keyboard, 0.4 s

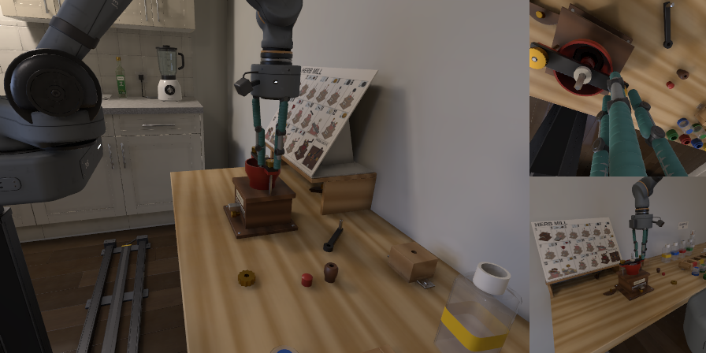R 24 200 634, 0 100 0, 100 0 -3, 32. Base. Camera 381, 1 36 93, 100 -4 0

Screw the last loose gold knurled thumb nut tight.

> q25 x19
